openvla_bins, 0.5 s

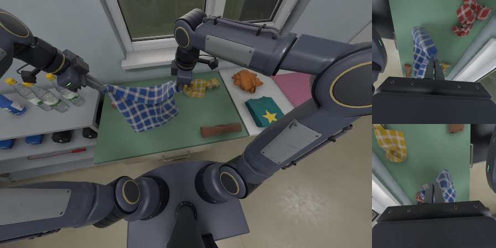R -20 -155 512, -15 33 93, -2 94 -33, 3. L -319 -139 464, 26 21 94, -33 -90 29, 2. Base. Head -10 60. Camera 1432, 0 -50 -87

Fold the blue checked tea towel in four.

142 116 103 143 114 103 2 127 139 118 126 108 128 0 128 128 128 128 128
